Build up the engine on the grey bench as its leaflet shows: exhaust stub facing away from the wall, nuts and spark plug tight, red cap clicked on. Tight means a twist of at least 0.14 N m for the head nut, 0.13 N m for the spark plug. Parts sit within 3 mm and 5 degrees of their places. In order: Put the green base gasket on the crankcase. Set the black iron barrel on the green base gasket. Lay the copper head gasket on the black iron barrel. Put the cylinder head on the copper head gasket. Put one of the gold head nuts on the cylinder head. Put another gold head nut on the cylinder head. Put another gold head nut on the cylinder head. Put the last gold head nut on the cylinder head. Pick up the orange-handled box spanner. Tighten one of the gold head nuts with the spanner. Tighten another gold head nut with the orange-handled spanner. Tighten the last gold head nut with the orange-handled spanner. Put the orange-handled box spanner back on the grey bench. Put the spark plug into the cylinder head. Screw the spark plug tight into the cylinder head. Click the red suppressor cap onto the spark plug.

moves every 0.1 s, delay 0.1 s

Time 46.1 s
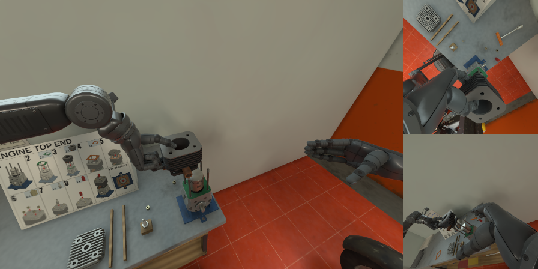C537 R575566312403518485486506599096t515488623i521606624m504606625r487607622l472604602e623512233 L479577331584543532540410516040t516475623i523420625m505421625r490457556l478458551e383531274

L520500505502499499500e526468507
L505496502
hold
hold
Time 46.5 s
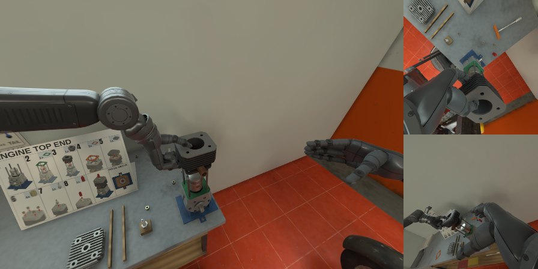C537 R575566312403518485486506599096t515488623i521606624m504606625r487607622l472604602e622512233 L486579333584544533541410516040t516475623i523420625m505421625r490457556l478458551e393519279

hold
L497499498502500497500
R501499498 L497503496503501497500
L496503495
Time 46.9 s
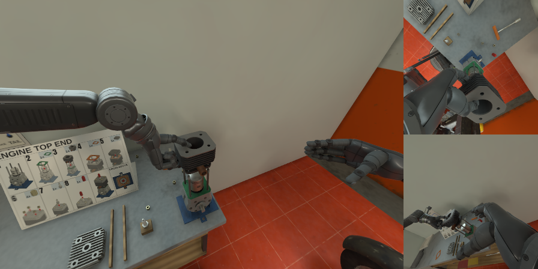C537 R575566312403518485486506599096t515488623i521606624m504606625r487607622l472604602e623512233 L486580333584542533540409515040t517475623i523420625m505421625r490457556l478458551e392520278

hold
hold
hold
L499495498
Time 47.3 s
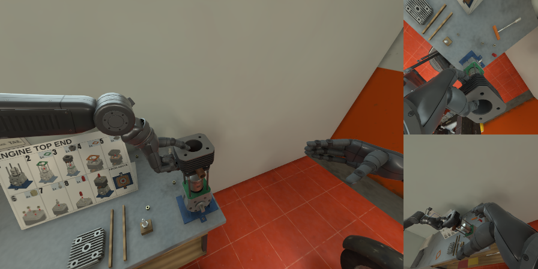C537 R575566312403518485486506599096t515488623i521606624m504606625r487607622l472604602e623512233 L485581332584542533539409514040t516475623i523420625m505421625r490457556l478458551e392521278

hold
hold
L498494496
Le499497496
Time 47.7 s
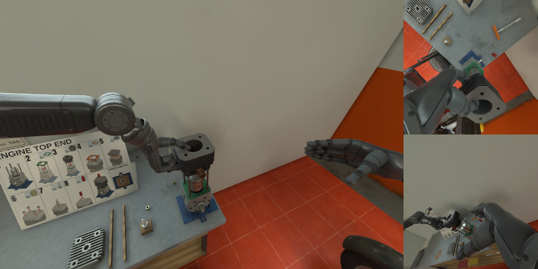C537 R575566312403518485486506599096t515488623i521606624m504606625r487607622l472604602e623512233 L486581332584542533540409514040t516475623i523420625m505421625r490457556l478458551e392521278

L498494496
hold
hold
hold
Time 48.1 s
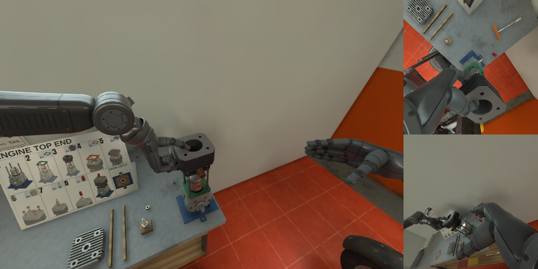C537 R575566312403518485486506599096t515488623i521606624m504606625r487607622l472604602e623512233 L486580332584542533540409514040t516475623i523420625m505421625r490457556l478458551e392519277

L499498499
L500500500e504497501
L500502499e505496501
L500501499
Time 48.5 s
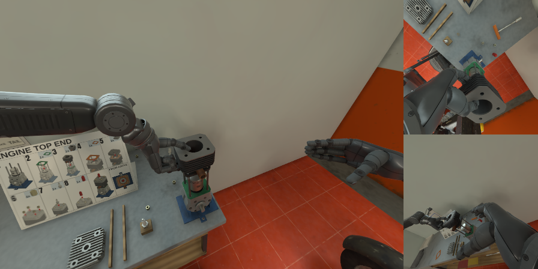C537 R575566312403518485486506599096t515488623i521606624m504606625r487607622l472604602e623512233 L486581332584542533540409514040t516475623i523420625m505421625r490457556l478458551e393518278

L499502498
L498502498
L498500498
L498497498
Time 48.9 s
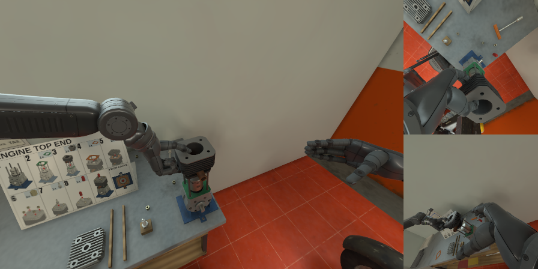C537 R575566312403518485486506599096t515488623i521606624m504606625r487607622l472604602e623512233 L486584332584542533540409514040t516475623i523420625m505421625r490457556l478458551e393519278

hold
hold
L499505498e503497500
L499515498501499497500e506496502
L498521498e508498504
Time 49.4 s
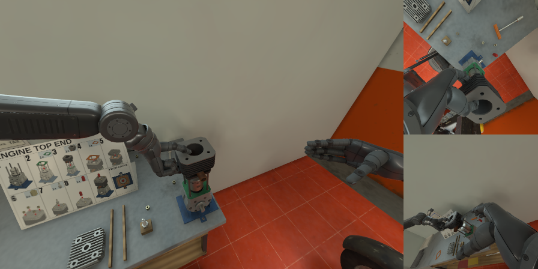C537 R575566312403518485486506599096t515488623i521606624m504606625r487607622l472604602e623512233 L486586332585542533539409514039t516475623i523420625m505421625r490457556l478458551e394518278

L498517499e507499504
L499514499e507499504
L499513498e509499505
L499515498e509500506
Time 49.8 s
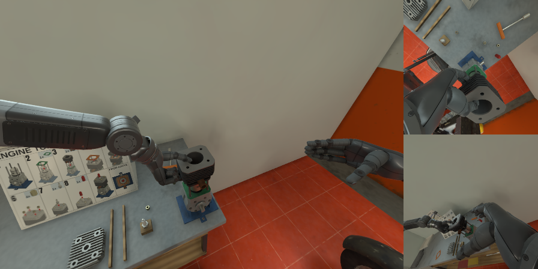C537 R575566312403518485486506599096t515488623i521606624m504606625r487607622l472604602e623512233 L486594332585541534539409515040t516475623i523420625m505421625r490457556l478458551e397517280

L499517498e511500507
L499520499e513500508
L499521499e515501509
L499518499
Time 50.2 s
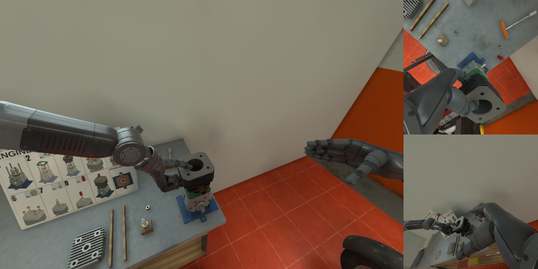C537 R575566312403518485486506599096t515488623i521606624m504606625r487607622l472604602e623512233 L486603332585541534539409515040t516475623i523420625m505421625r490457556l478458551e402516283

L499514499502500498500
L499511499e512500506
L499508499
L499502499
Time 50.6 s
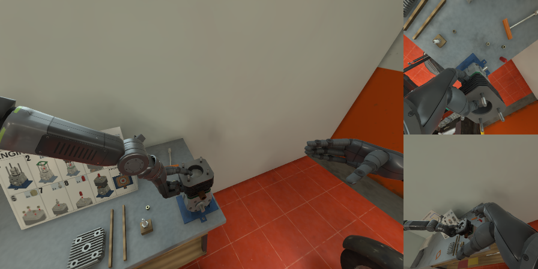C537 R575566312403518485486506599096t515488623i521606624m504606625r487607622l472604602e623512233 L486611332585541534539409514040t517475623i523421625m505421625r490457556l478458551e408516287

L499498499501500498500
hold
hold
L500501499500500499500t502473491i499520497m501520495
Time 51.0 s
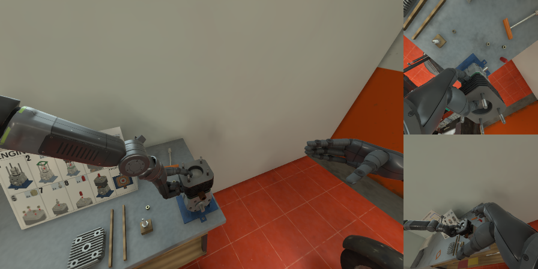C537 R575566312403518485486506599096t515488623i521606624m504606625r487607622l472604602e623512234 L486611332585541534539409514039t517475623i523421625m505421625r490457556l478458551e408516287

Lt500490498i500507500m500507499
Lt499500500i500499500m500499500
Lt500501500i499498500m499498500
Lt500501500i500499500m500498500
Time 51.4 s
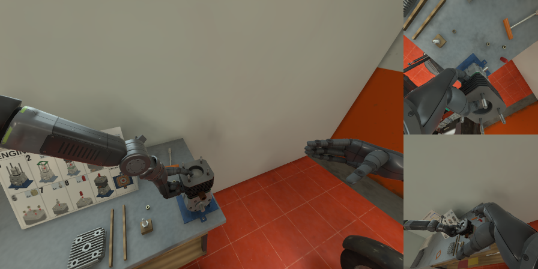C537 R575566312403518485486506599096t515488623i521606624m504606625r487607622l472604602e623512234 L487611332585541534539409514043t517477623i523418625m505419625r490457556l478458551e408517288

Lt500502500i500499500m500499500
L499501499500500500500t500507500i500496500m500495500r500501502l500501501
Lt499515501i500490500m501489500r500503503
Li500489500m501489500r500502506l500501504
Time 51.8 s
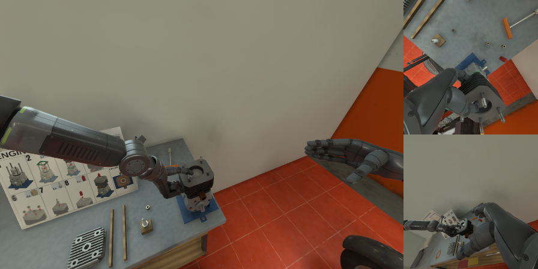C537 R575566312403518485486506599096t515488623i521606624m504606625r487607622l472604602e623512234 L487611333585541534538409513052t517482624i523415625m505415625r490458557l478459551e408517288

Li501495500m501496500r500501504
Lt499504500i501502500m500503500r500500503l501501506
Li500505500m500505500r500499504
L498500499i500505500r500500504l501501504
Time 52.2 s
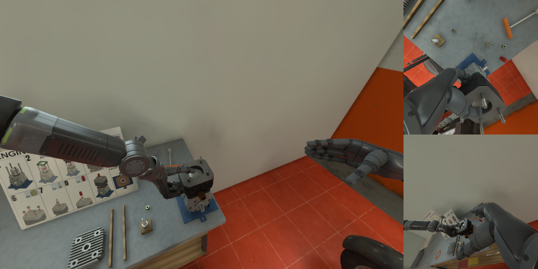C537 R575566312403518485486506599096t515488623i521606624m504606625r487607622l472604602e623512234 L487611332585541534539409514069t515493624i524409626m506410625r490460562l478460557e408517288

hold
Lr500500502
hold
R499499500
hold
L498501501
hold
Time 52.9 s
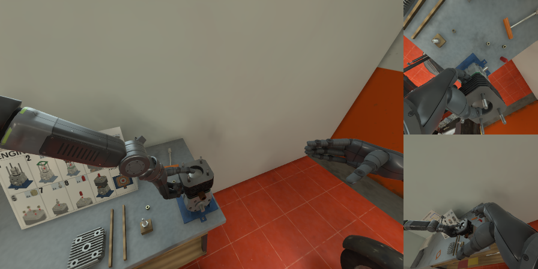C537 R575566312403518486486506599096t515488623i521606624m504606625r487607622l472604602e623512234 L486612332585541534539409514067t515494624i524412626m506412625r490460566l479461559e408517288

hold
hold
L490495496t500502500i500498500m500498500
L480490492t500508500i500492500m500493500
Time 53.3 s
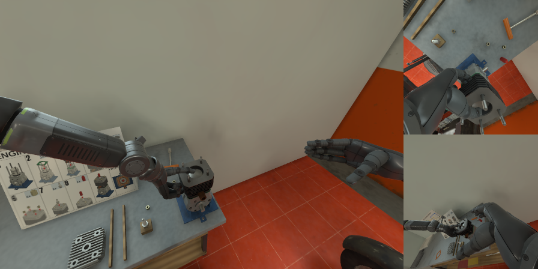C537 R575566312403518485486506599096t515488623i521606624m504606625r487607622l472604602e623512234 L486612333585541534539409514067t515494624i524412626m506412625r490460566l479461559e408517288

L473483490t500509500i500491500m500491500
L472479489
L474470490
L474466490
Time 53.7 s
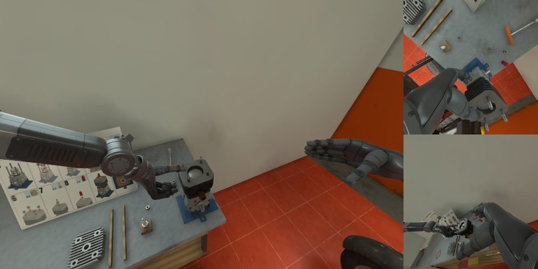C537 R575566312403518485486506599096t515488623i521606624m504606625r487607622l472604602e623512234 L476605329585541534539409514084t515503624i524404626m506403625r490460566l479461559e394516277

L465477488499502502500
L453493485498504504500
L445504482498505505500e456531460
L443506482498506505500e455542457
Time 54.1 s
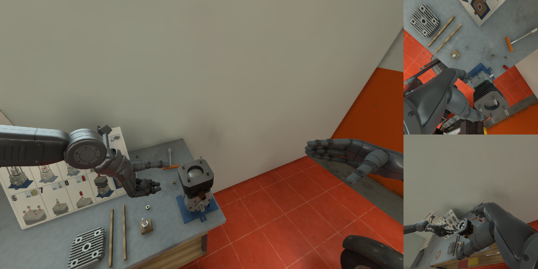C537 R575566312403518486486506599096t515488623i521606624m504606625r487607622l472604602e623512234 L461598323584544531542410514085t515503624i524403626m506403625r490460566l479461559e379521262

L442507482498506506500e460548457
L443508482498506507500e469544458
L444508482498506508500e476540459
L444509482498507509500e482533460
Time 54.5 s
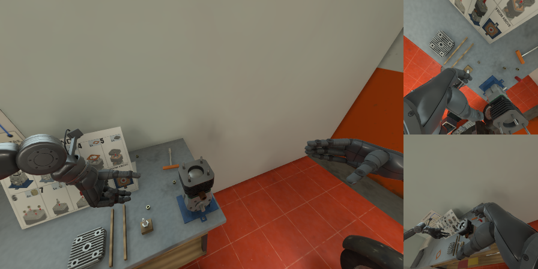C537 R575565312403518486486506599096t515488623i521606624m504606625r487607622l472604602e624512234 L443601317583550524549414512085t515503624i524403626m506403625r490460566l479461559e368534250

L445508482498508509500
L445509482498508509500
L445509482498508510500
L446510481499509511500
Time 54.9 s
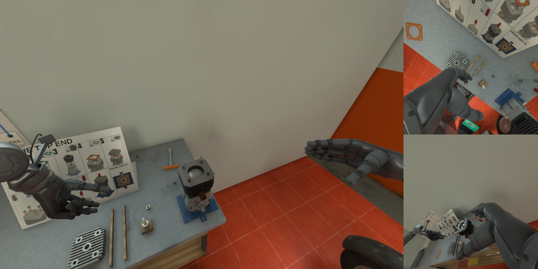C537 R575566312403518486486506599096t515488623i521606624m504606625r487607622l472604602e623512234 L418605308578561513561421508085t515503624i524403626m506403625r490460566l479461559e362547232

L446511481499510512500
L447512481499510512500
L447513481499511513500
L448513480500511514500
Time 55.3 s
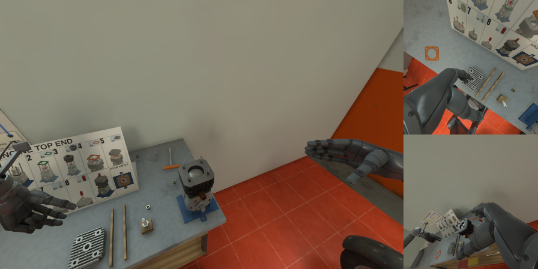C537 R575566312403518486486506599096t515488623i521606624m504606625r487607622l472604602e623512234 L397610299569572503572431500085t515503624i524403626m506403625r490460566l479461559e361553221

L449514479501512515500
L449515478501513515500
L450516477502514516500
L451517477503514517500
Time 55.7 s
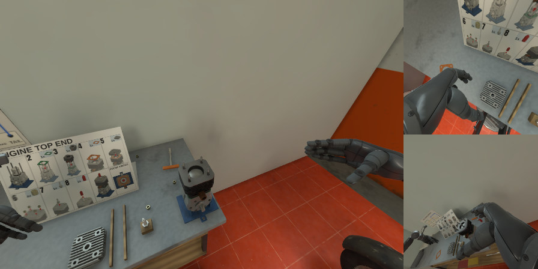C537 R575566312403518486486506599096t515488623i521606624m504606625r487607622l472604602e623512234 L377616290554584493583446486085t515503624i524403626m506403625r490460566l479461559e363558210

L453519476504514517500e510519464
L455522475505514517500
L457524474506515518500
L459527472507516518500
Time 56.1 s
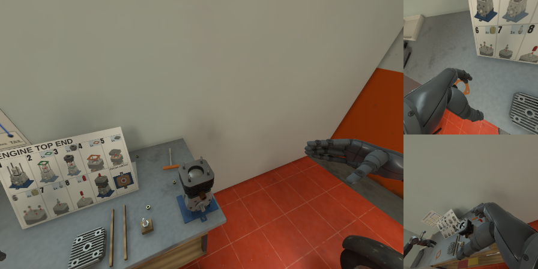C537 R575566312403518486486506599096t515488623i521606624m504606625r487607622l472604602e624512234 L360623281535593490588463470085t515503624i524403626m506403625r490460566l479461559e366564199

L463530471508516518500e523515456
L467532470509515517500e526516458
L474532472508514514500e526515462
L482527477507511511500
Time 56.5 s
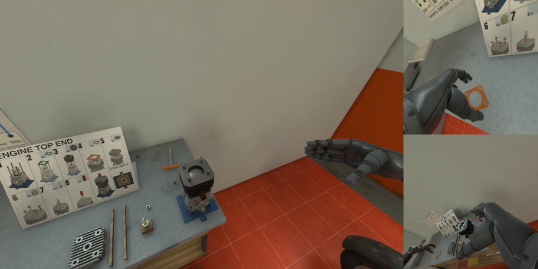C537 R575566313403518485486506599096t515488623i521606624m504606625r487607622l472604602e624512235 L344634270511599495585488449085t515503624i524403626m506403625r490460566l479461559e374570183

L491517487
L497507496502502503500
hold
hold
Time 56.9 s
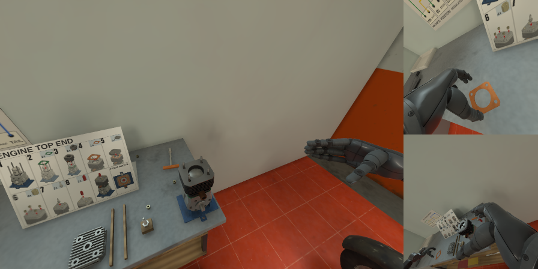C537 R575565313403518486486506599096t515488623i521606624m504606625r487607622l472604602e624512235 L339642264501600500580499440085t515503624i524403626m506403625r490460566l479461559e380572176

hold
hold
hold
L501499502
L501500503
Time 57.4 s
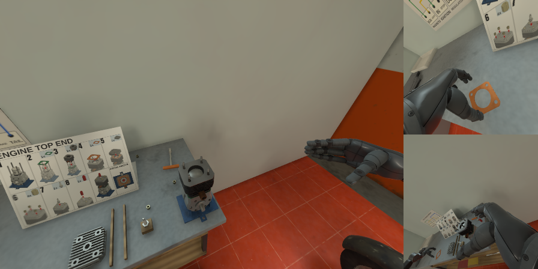C537 R575565313403518486486506599096t515488623i521606624m504606625r487607622l472604602e624512235 L339642264501600501580500440085t515503624i524403626m506403625r490460566l479461559e380573176

hold
hold
hold
L499511500
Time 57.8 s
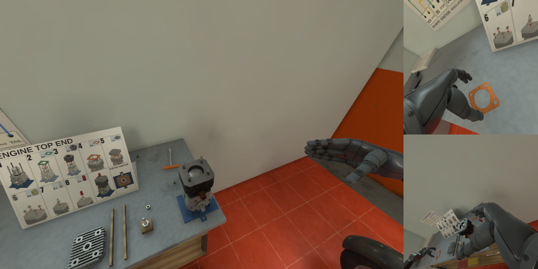C537 R575565313403518486486506599096t515488623i521606624m504606625r487607622l472604602e624512235 L339642264501600500580500440085t515503624i524403626m506403625r490460566l479461559e380573177

L499523499500501501500
L499529500
L500526501
L500520502
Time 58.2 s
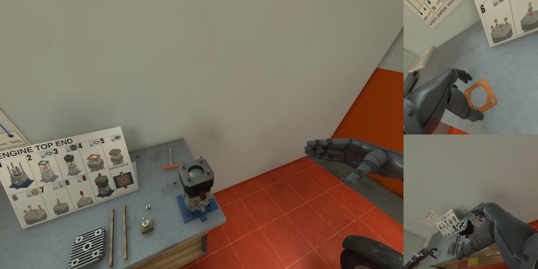C537 R575565313403518486486506599096t515488623i521606624m504606625r487607622l472604602e624512235 L339650264500600500580500440085t515503624i524403626m506403625r490460566l479461559e379574178

L500515501e500508504
L500508501e501505501
Le502504499
hold
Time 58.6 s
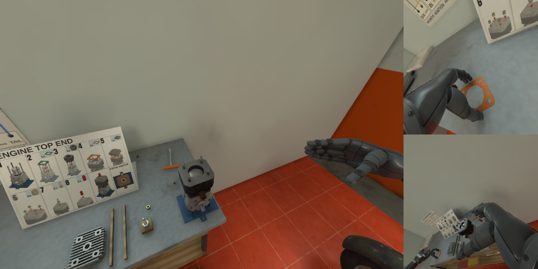C537 R575566313403518486486506599096t515488623i521606624m504606625r487607622l472604602e623512235 L338655264499600501580501440085t515503624i524403626m506403625r490460566l479461559e378576180

Lm501500501
hold
Lt500495500i500505500m501506501
Lt500489500i500510500m500512500
Lt500488500i500511500
